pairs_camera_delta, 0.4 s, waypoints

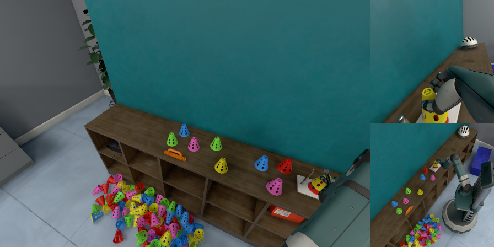R 684 264 796, 16 -6 99, 98 12 -15, 29, tips 16 25 124, 21 67 125, 4 71 125. Base. Camera 834, 0 -76 -65

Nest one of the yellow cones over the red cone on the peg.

position x=+0 y=+20 z=+17 rotation rx=+0.1 ry=+0.1 rz=+0.0 grip=-15 thumb thumb_x=+0 thumb_y=+6 thumb_z=-1 index index_x=+0 index_y=-4 index_z=-1 middle middle_x=+0 middle_y=-3 middle_z=-1 | base forward=+0 left=+0 turn_left=+0.0
